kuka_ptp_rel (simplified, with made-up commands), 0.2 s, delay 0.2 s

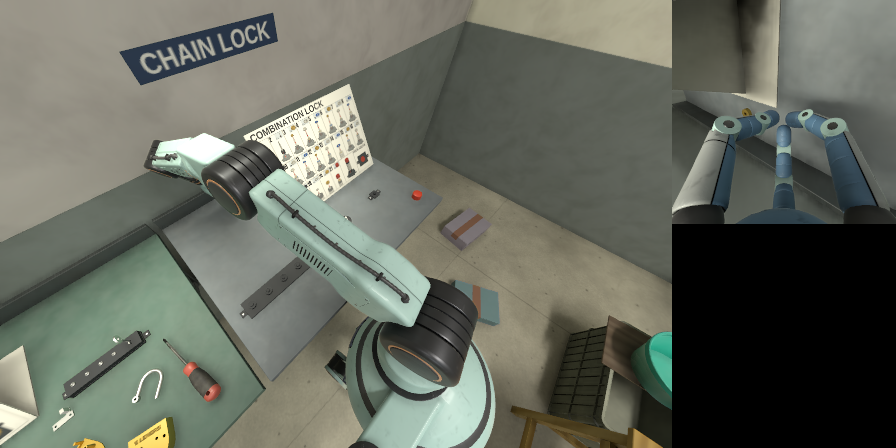R joints -11 58 49 -33 78 -42, 639 -5 80, -5 -53 -85, 44 75 -49, 8, tips 0 -15 145, 9 5 145, -9 5 145. Torso joints 282. Base. Camera 24 159 672, 41 -41 -82, -71 -71 0

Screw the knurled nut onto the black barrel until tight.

PTP_REL {A1 1.22, A2 3.67, A3 -6.32, A4 -0.97, A5 1.00, A6 -6.92}
GRIP(15.5)
